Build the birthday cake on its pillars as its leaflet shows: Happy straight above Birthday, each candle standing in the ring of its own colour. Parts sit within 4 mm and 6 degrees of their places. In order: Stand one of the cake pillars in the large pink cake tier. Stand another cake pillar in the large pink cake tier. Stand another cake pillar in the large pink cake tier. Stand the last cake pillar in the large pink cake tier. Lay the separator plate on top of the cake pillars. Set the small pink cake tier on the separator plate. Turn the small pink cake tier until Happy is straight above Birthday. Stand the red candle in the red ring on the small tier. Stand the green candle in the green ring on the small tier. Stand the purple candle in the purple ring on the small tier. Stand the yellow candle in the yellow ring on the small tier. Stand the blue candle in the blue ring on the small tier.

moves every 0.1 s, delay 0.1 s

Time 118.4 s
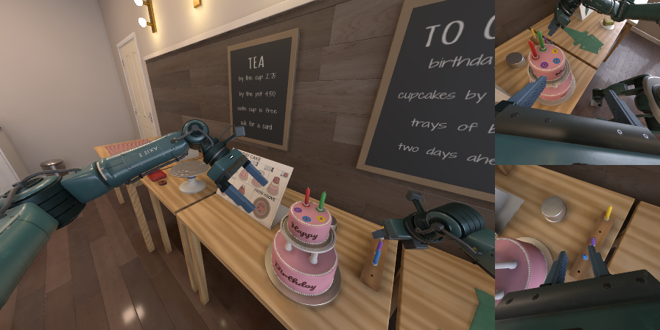C524 R608606348504580559600500493039e622582245 L507559337573563475467501406110e408547310

R524519500501504500500
R513510500
R504503500
hold
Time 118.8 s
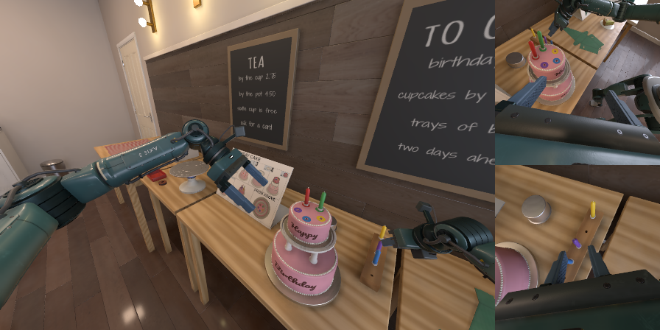C524 R617612348507580560599500488039e622583242 L507559337573563475467501406110e408547310

hold
R500508506
R500517513501500500500
R500525519502500500500
R501528521503500500500
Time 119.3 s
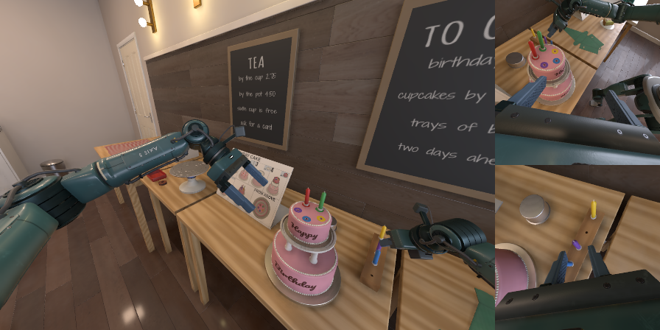C524 R617616351507580560599500488039e621585244 L507559337573563475467501406110e408547310

R501525519
R501518514
R501509507
R500503502
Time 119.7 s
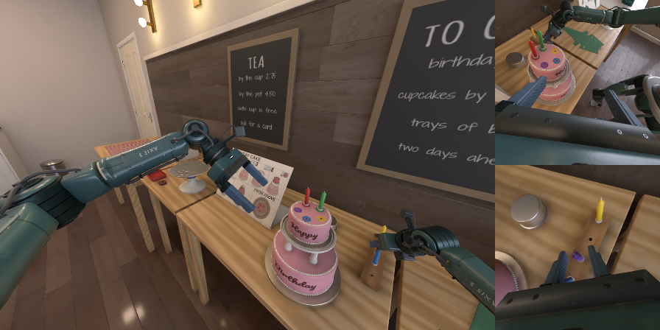C524 R617627359507578562599501488039e616589249 L507559337573563475467501406110e408547310

hold
R500499500500500500461
hold
hold
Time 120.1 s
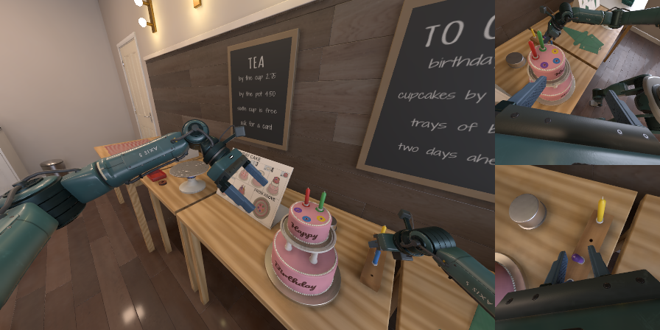C524 R617627359507578562599501488037e615589250 L507559337573563475467501406110e408547310

hold
hold
hold
hold
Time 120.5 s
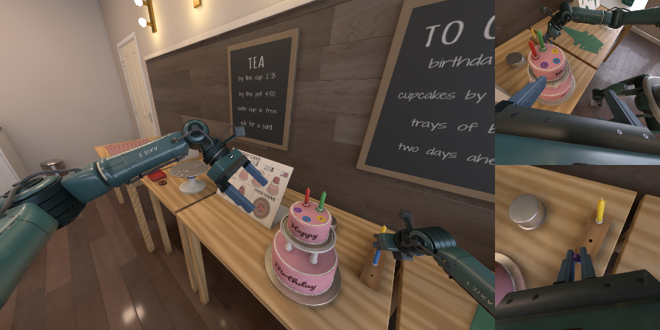C524 R618627359507578562599501488011e616589250 L507559337573563475467501406110e408547310

hold
R500487500
R500472500
R499460501
R497455501
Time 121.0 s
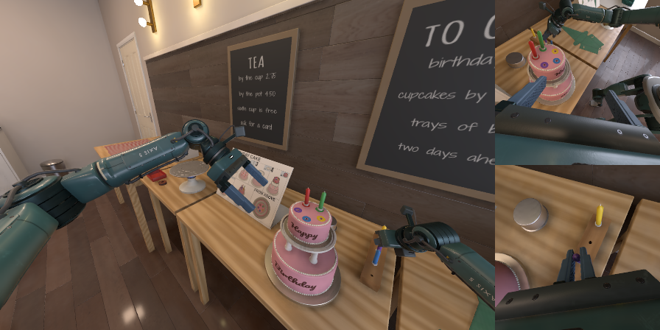C524 R617619359507578562599501488011e617586250 L507559337573563475467501406110e408547310

R494451500500499500500e503487509
R489448500
R486448501500498500500
R485446501
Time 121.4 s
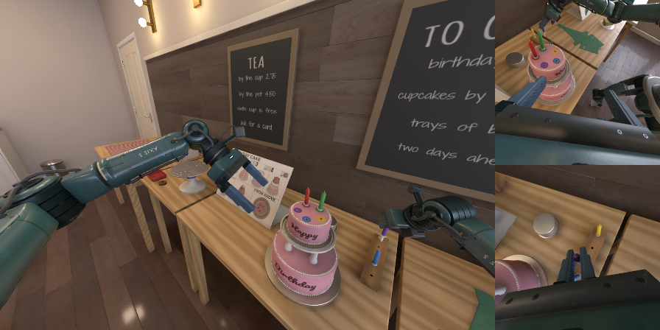C524 R615601359506578562599501489011e618582253 L507559337573563475467501406110e408547310

R485446500499498500500
R485446500499498500500
R485447501500498500500
R484447501500498500500
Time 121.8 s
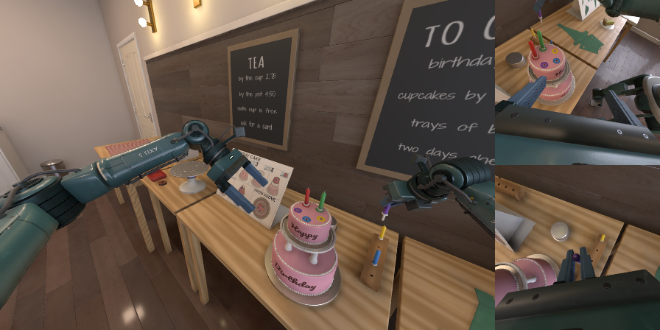C524 R608575359505578562600500492011e618571263 L507559337573563475467501406110e408547310

R480449500500498500500
R474452500500497500500
R464461500500495500500
R455471500500494500500
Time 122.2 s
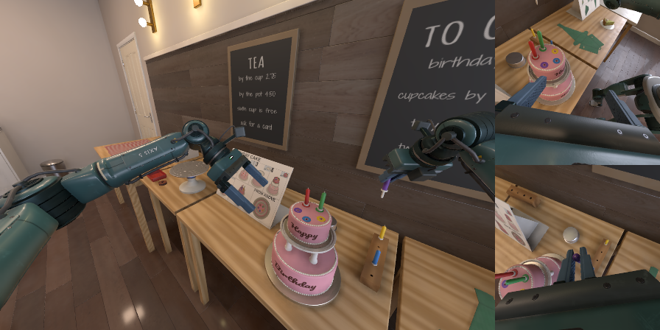C524 R600556358503578562600500495011e615563270 L507559337573563475467501406110e408547310

R448483500500494500500
R445492499499494500500
R443498499499493500500e483494516
R443500499500493500500e483494515
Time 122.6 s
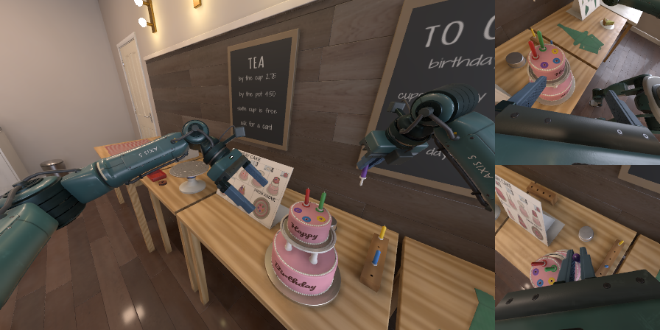C524 R579548358498579562600500504011e608558278 L507559337573563475467501406110e408547310

R444500499500493501500
R443500499499493501500
R443502499499492500500
R447507498500493500500
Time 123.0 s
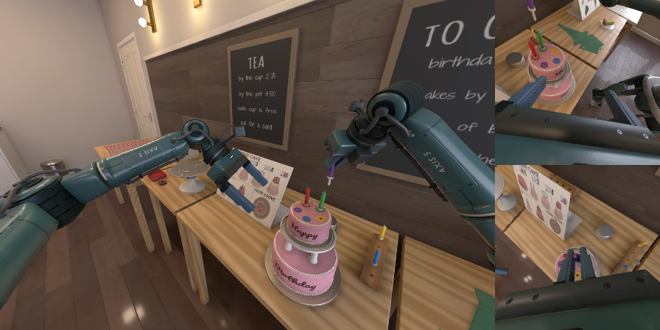C524 R555548357491579560599500514011e599555285 L507559337573563475467501406110e408547310

R462524498500495500500
R478540499500497500500
R491542500
R498532500
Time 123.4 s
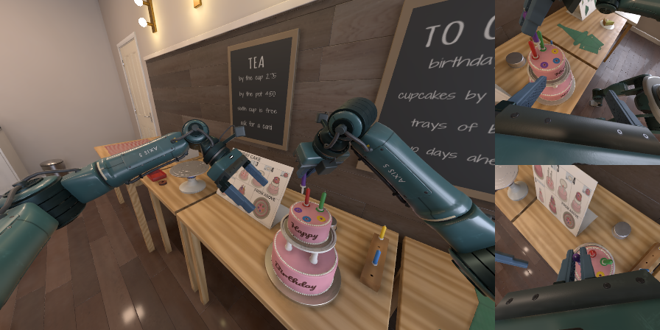C524 R538557357487579559598500522011e592560288 L507559337573563475467501406110e408547310

R500517500
R501506500
hold
hold
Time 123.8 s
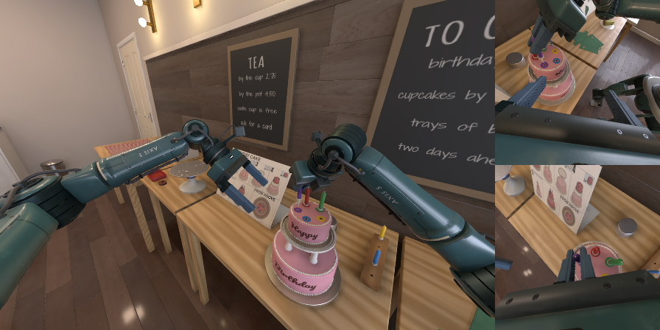C524 R537566357487579559597500522011e594565286 L507559337573563475467501406110e408547310

R500503499e499506499
R500507498501500500500
R500510498
R500510499501500500500
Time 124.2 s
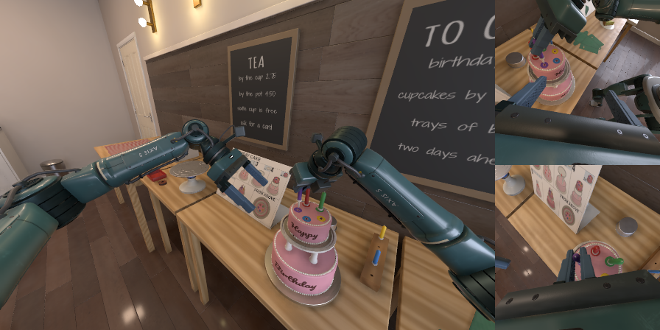C524 R537567356486579560597500522011e594568285 L507559337573563475467501406110e408547310

R500510500
R500510500
R500511500
R500512499
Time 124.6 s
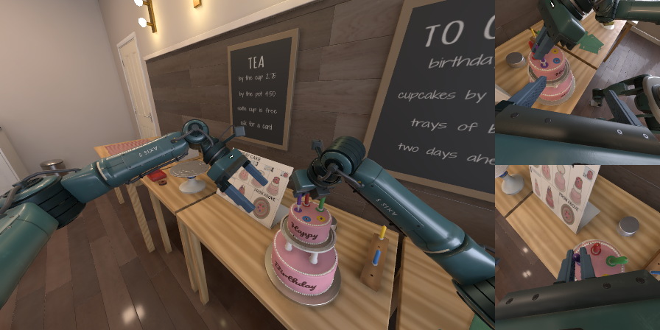C524 R537571356486578561597500522011e595570284 L507559337573563475467501406110e408547310

R500508499
R500503500
hold
hold
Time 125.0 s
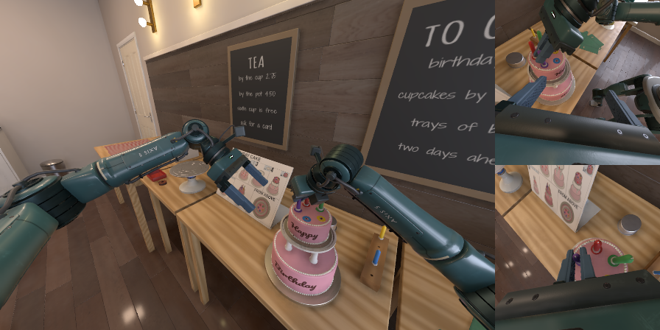C524 R537574356486578561597500522011e595571283 L507559337573563475467501406110e408547310

R500500500500500500517
hold
hold
hold
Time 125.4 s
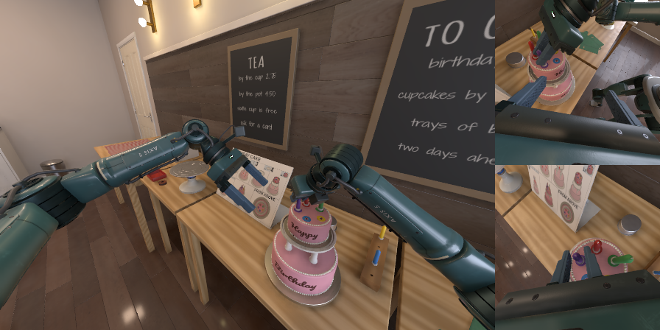C524 R537574356486578561597500522028e595571284 L507559337573563475467501406110e408547310

hold
hold
R502489491
R505477483
R514470480500502501503
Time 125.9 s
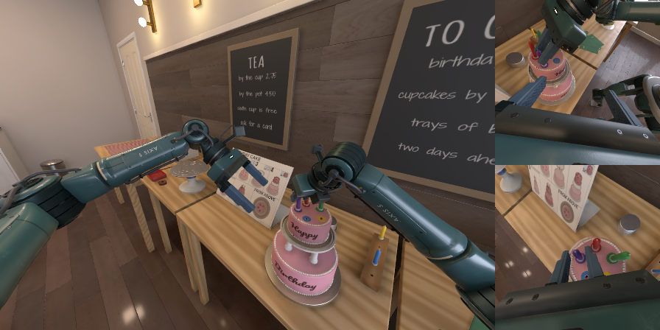C524 R538570352486578561597500522028e596570283 L507559337573563475467501406110e408547310

R525471484500503501506
R540479495500506500500
R550488505500508500503
R556493511499508500500
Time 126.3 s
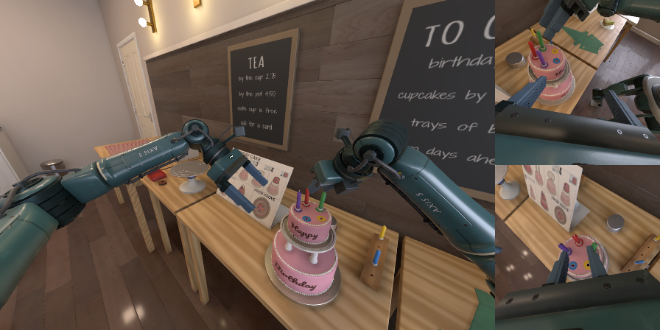C524 R551561349490578562599500516037e602566281 L507559337573563475467501406110e408547310

R558494512499509500500
R557495512500509500500
R557497512500509500503
R557500512500509499500e512500487
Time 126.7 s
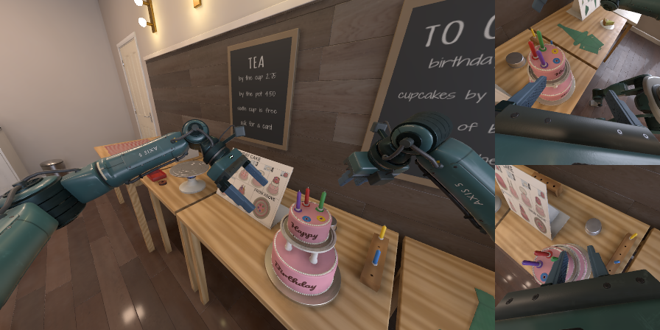C524 R578559355498579562600501502040e612563273 L507559337573563475467501406110e408547310

R555505511500509499500
R550519510500508500500
R545531509500507500500
R539541507500506499500
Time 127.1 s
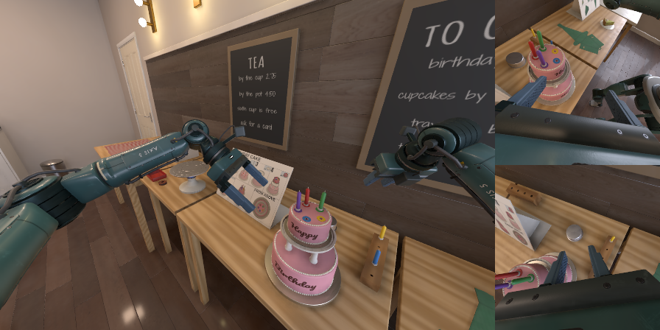C524 R597564359505579561600501491040e615564269 L507559337573563475467501406110e408547310

R534545506500506499500
R532547506500506500500
R532547506500505500500
R532547506500505500500
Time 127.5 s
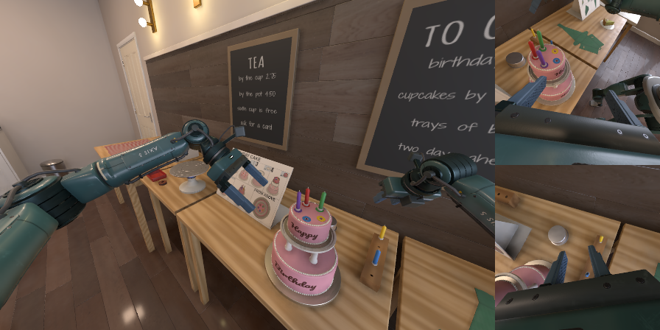C524 R612583362510579560598500483040e618570262 L507559337573563475467501406110e408547310

R531547505500505500500
R531546505500505499500
R531544505500505499500
R526537505500504500500
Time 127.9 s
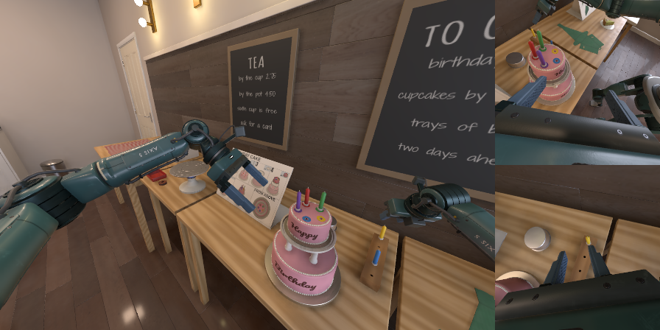C524 R627605365515579559597500475040e617577259 L507559337573563475467501406110e408547310

R519528504500503500500
R510514502
hold
R500500500
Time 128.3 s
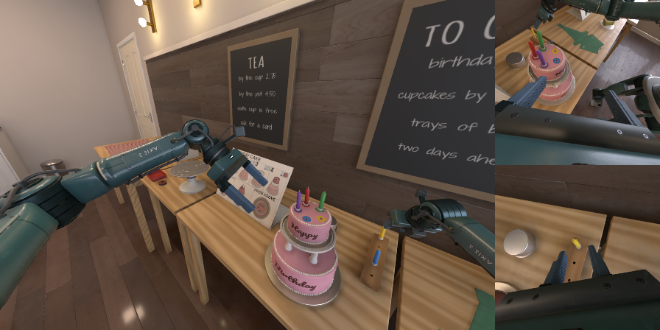C524 R632613366517579559596500472040e616579260 L507559337573563475467501406110e408547310

hold
R500502501
R501509509
R502517517499500501500
R504523521
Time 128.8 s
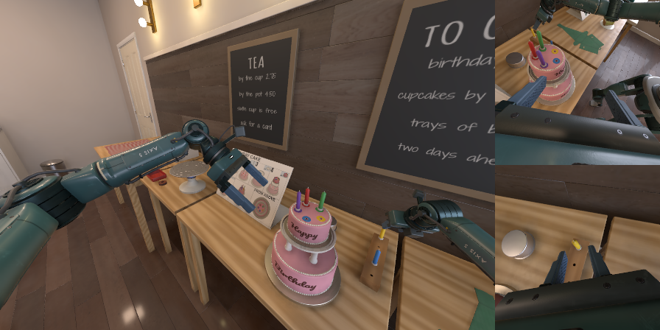C524 R633616369517579558596500472040e615579261 L507559337573563475467501406110e408547310

R505523520
R505522517
R504518514
R502511508
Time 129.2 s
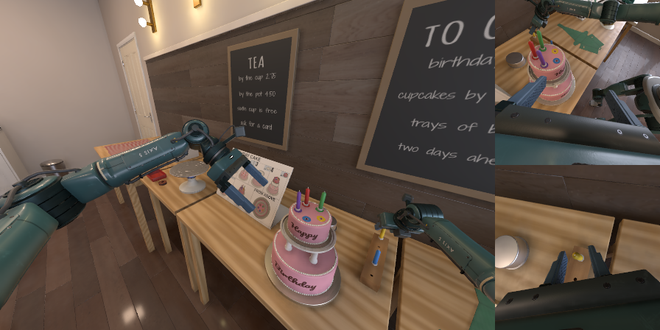C524 R635626377516580558596501472040e605577274 L507559337573563475467501406110e408547310

hold
hold
R501500500500501500460
hold
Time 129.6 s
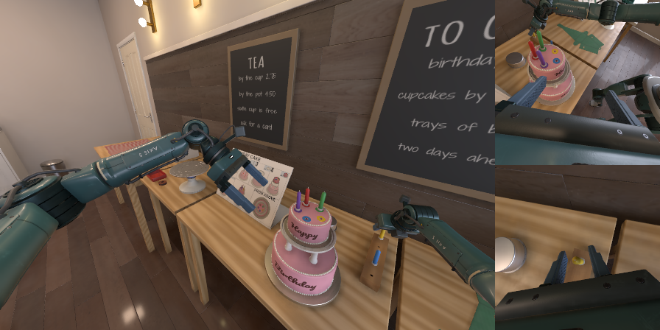C524 R635627378516580558596501472035e604577275 L507559337573563475467501406110e408547310

hold
hold
hold
hold
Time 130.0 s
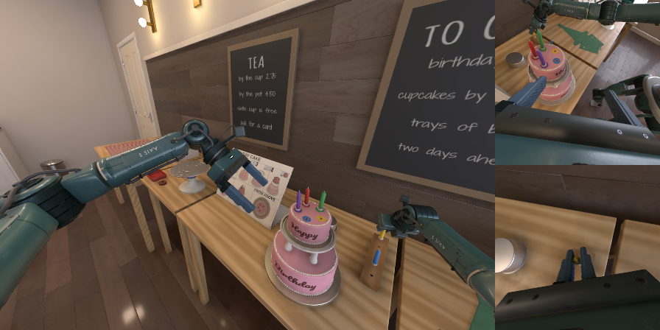C524 R635627378516580558596501471011e604577275 L507559337573563475467501406110e408547310

hold
hold
R500487500
R500473500
R498461499
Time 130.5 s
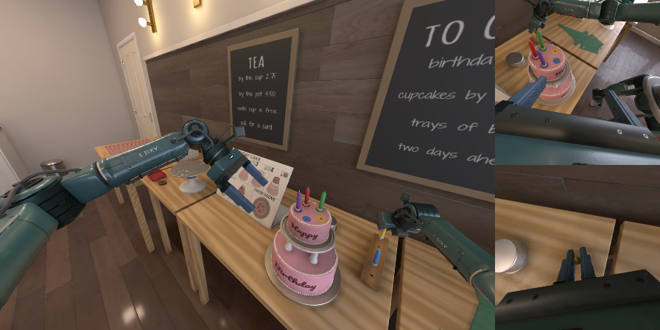C524 R635623378517580558596501471011e604576274 L507559337573563475467500406110e408547310

R495457498500499500500
R486455496500497500500
R477455493500496500500
R472455491500495500500e510495491
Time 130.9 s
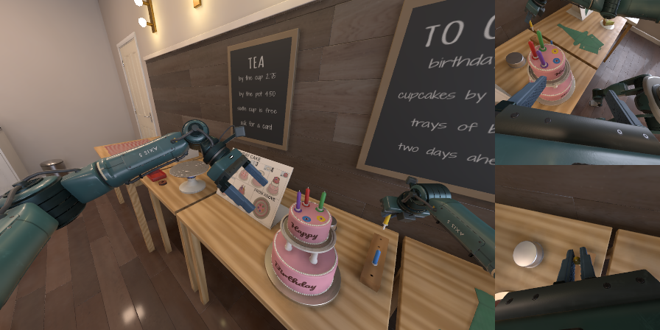C524 R630603376515580559597500475011e611572270 L507559337573563475467501406110e408547310

R469456490500495501500e507495494
R468457490500494501500e505494497
R468457490500494500500
R468456489500494500500
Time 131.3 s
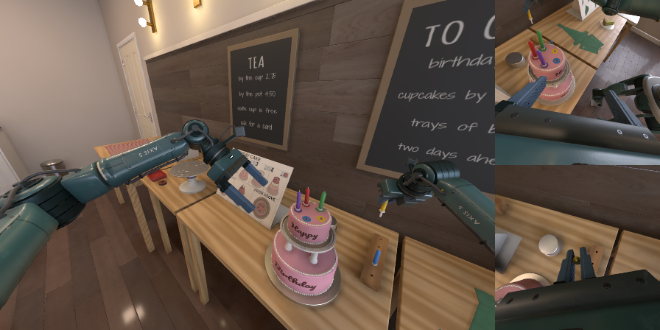C524 R616584371510579560598501483011e614569269 L507559337573563475467500406110e408547310

R467457489500494500500
R463462488500494501500
R458468487501493501500
R454476484501492500500
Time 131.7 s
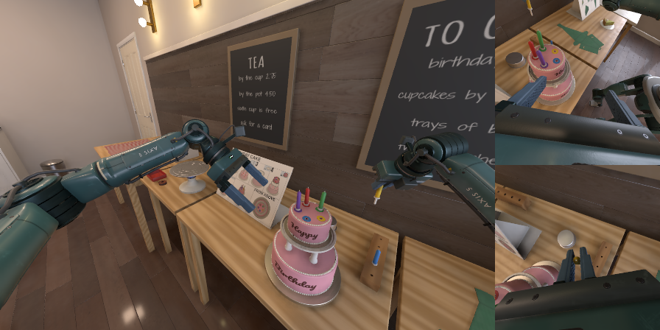C524 R601567366504579561600501492011e614564270 L507559337573563475467501406110e408547310

R451484483500491500500
R449491482500491500500
R447496482500491501500
R447500481500491501500
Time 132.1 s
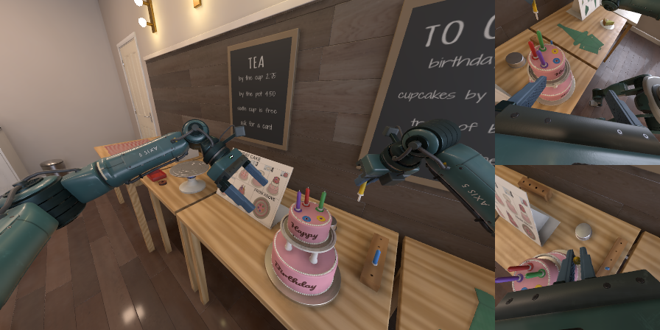C524 R582563359498578562600500503011e613564272 L507559337573563475467501406110e408547310

R447501481501490500500
R447500481501490500500
R450501483500491500500
R463506487500493500500e488508508
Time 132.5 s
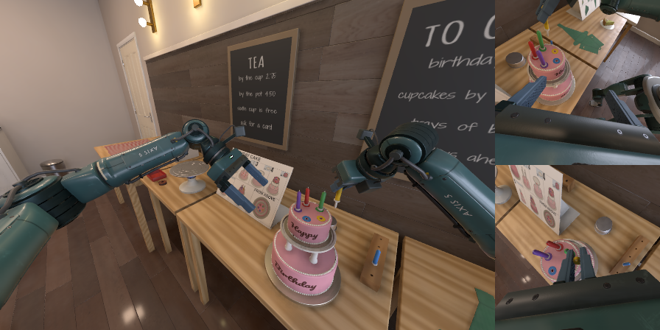C524 R557563350488578562598500518011e607567276 L507559337573563475467501406110e408547310

R477510492500496500500
R490508496500498501500
hold
hold
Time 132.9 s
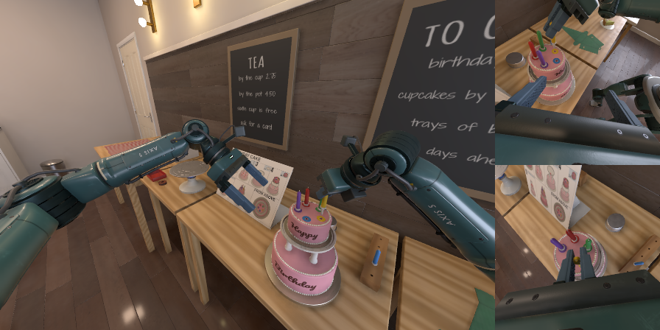C524 R551566347486578562598501522011e605570277 L507559337573563475467501406110e408547310

hold
hold
R500504500499500499500
R500508500
R500510500499500500500
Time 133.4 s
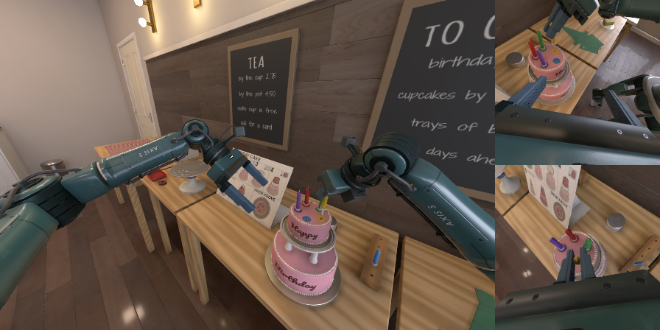C524 R551567347486578561598500522011e605570276 L507559337573563475467501406110e408547310

R501510500499500500500
R501510500
R500510500
R500511500
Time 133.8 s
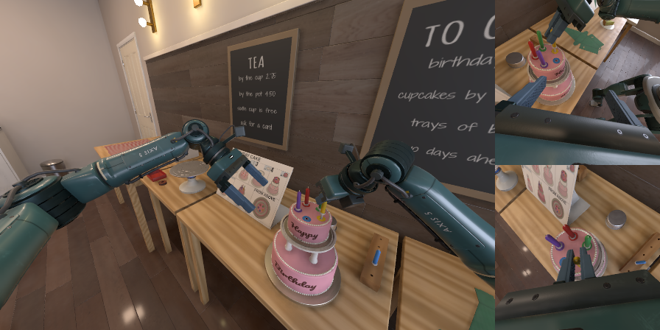C524 R552571347486579560598500522011e606572275 L507559337573563475467501406110e408547310

R500511500
R500508499
hold
hold
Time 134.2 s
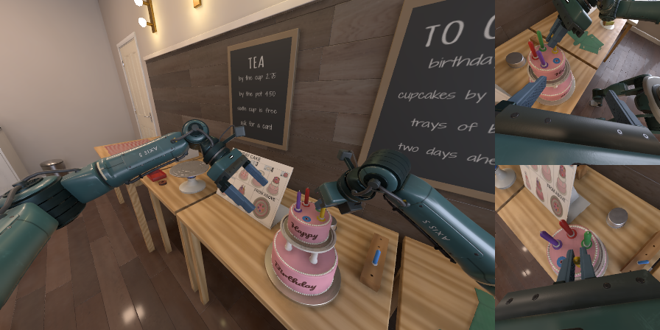C524 R552575347486579560598500522011e606574274 L507559337573563475467501406110e408547310

hold
R500500500500500500517
hold
hold
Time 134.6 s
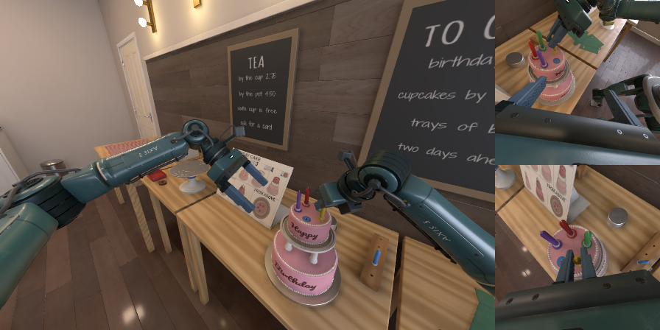C524 R552575347486579560598500522018e606574274 L507559337573563475467501406110e408547310

hold
hold
hold
hold
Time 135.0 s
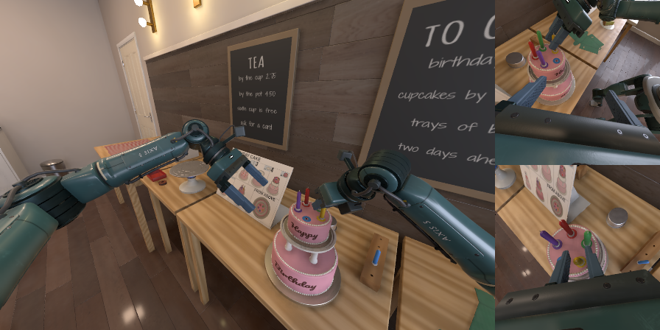C524 R552575347486579560598500522028e606574274 L507559337573563475467501406110e408547310

hold
hold
R502489492
R505479484
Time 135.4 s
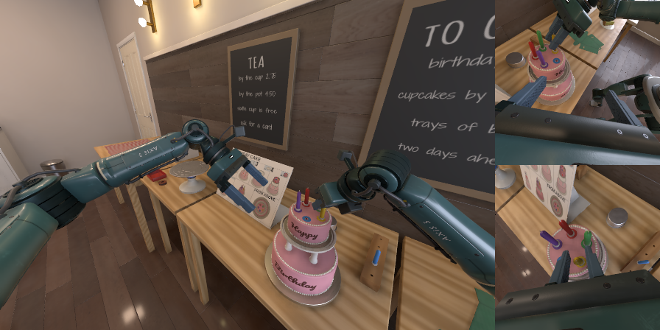C524 R552574347486579560598500522028e606574274 L507559337573563475467501406110e408547310

R514479479499502500500
R525490479499504500503
R535510487499505500500
R540529495499506500503
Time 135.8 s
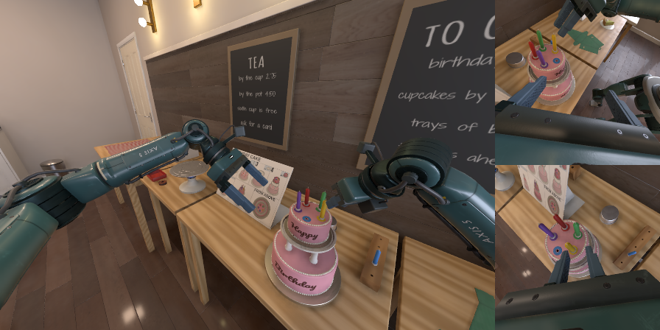C524 R561569338489579560598500518031e614572267 L507559337573563475467501406110e408547310

R543539500498507500500
R543539500499507500500
R543539500499507499500
R543539500499507499504
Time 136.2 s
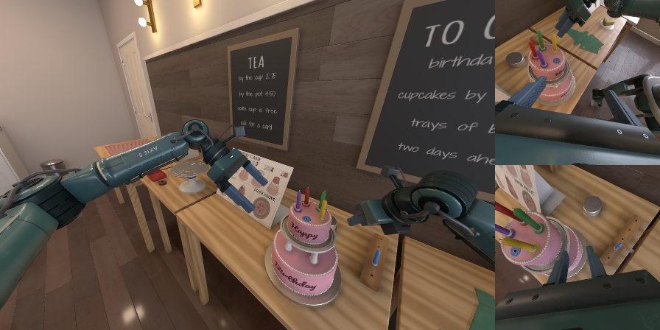C524 R577584339494580560600501509033e620576256 L507559337573563475467501406110e408547310

R543538500499506500500
R543538500499507500500
R542538499499507500500
R540537499499507500503
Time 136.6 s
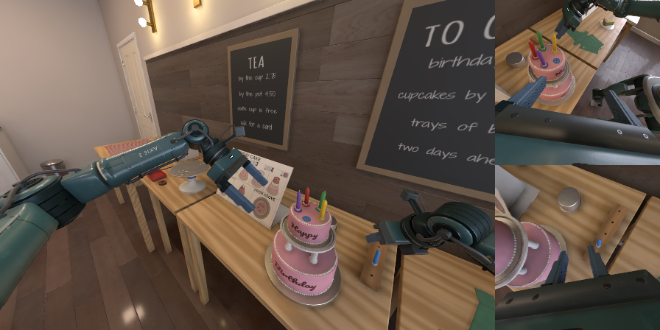C524 R595600339500581559600500499037e625578243 L507559337573563475467501406110e408547310

R535531500499505499500
R526523500499504499500
R514512500
R504504500
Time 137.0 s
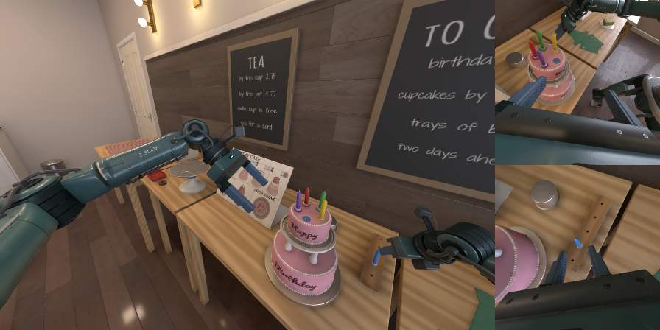C524 R609612339505582557600500492040e626579236 L507559337573563475467501406110e408547310

hold
hold
hold
R498510508501500500500
R498520515503500500500
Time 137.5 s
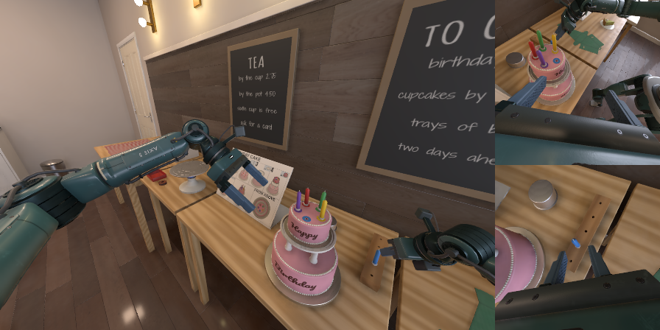C524 R609612339505582557600500491040e626579236 L507559337573563475467501406110e408547310

R499526519
R500525518
R501522516
R501519513
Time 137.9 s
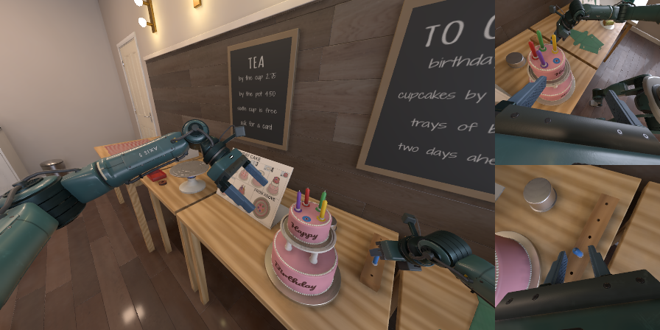C524 R608623347505580559600500492040e622584240 L507559337573563475467501406110e408547310

R501511508
hold
hold
R500499500500500500460
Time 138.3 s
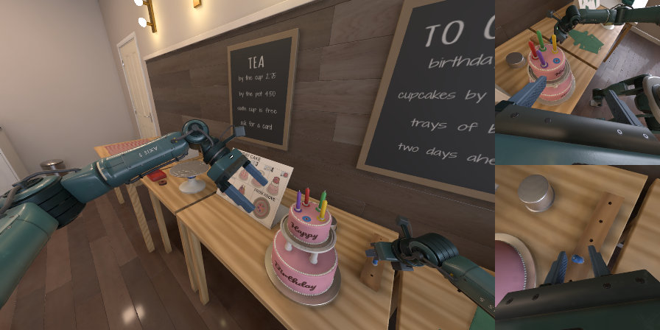C524 R609627350505580559600500491040e620587243 L507559337573563475467501406110e408547310

R500500500
hold
hold
hold
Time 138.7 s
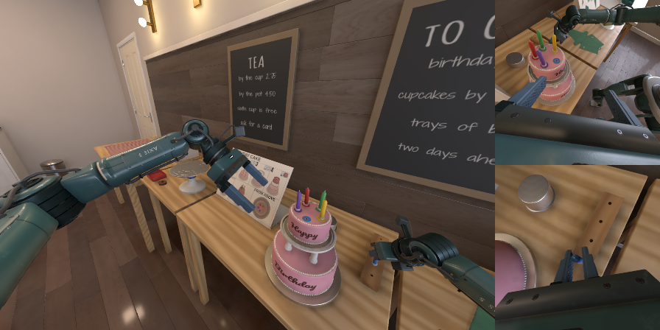C524 R609627350505580559600500491013e620587243 L507559337573563475467501406110e408547310

hold
hold
hold
R500486501
R500471501
